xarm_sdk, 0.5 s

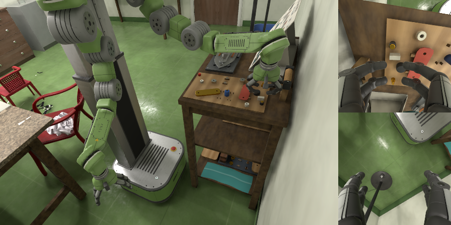R 176 -430 653, 0 0 -100, 60 80 0, 126, tips 18 -74 147, 18 74 147, -18 74 147, -18 -74 147. L 656 128 907, -3 26 -97, -99 -11 0, 30, tips 18 23 131, 18 -23 131, -18 -22 130, -18 23 130. Base. Camera 692 -651 1483, -42 61 -67, 88 45 -14
right.set_servo_cartesian([175.6, -430.1, 653.0, 179.9, -0.1, 142.8])
right.set_gripper_position(850)
right.move_thumb(18.4, -73.9, 146.7)
right.move_index(18.4, 73.7, 146.7)
right.move_middle(-18.4, 73.7, 146.7)
right.move_ring(-18.4, -73.7, 146.7)
left.set_servo_cartesian([655.8, 128.1, 907.0, -179.9, 15.1, -83.8])
left.set_gripper_position(200)
left.move_thumb(18.3, 22.8, 130.8)
left.move_index(18.4, -22.9, 130.5)
left.move_middle(-18.4, -22.5, 130.3)
left.move_ring(-18.4, 22.7, 130.4)
base.move(0.0, 0.0, 0.0)

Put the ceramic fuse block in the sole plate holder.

right.set_servo_cartesian([175.6, -430.1, 652.8, 180.0, -0.1, 142.9])
right.move_thumb(18.4, -73.8, 146.7)
right.move_index(18.4, 73.6, 146.7)
right.move_middle(-18.4, 73.6, 146.7)
right.move_ring(-18.4, -73.6, 146.7)
left.set_servo_cartesian([654.3, 128.4, 882.4, -180.2, 14.7, -83.9])
left.set_gripper_position(198)
left.move_index(18.4, -23.0, 130.5)
left.move_middle(-18.4, -21.7, 130.3)
left.move_ring(-18.4, 23.0, 130.2)
base.move(0.0, -0.1, 0.0)
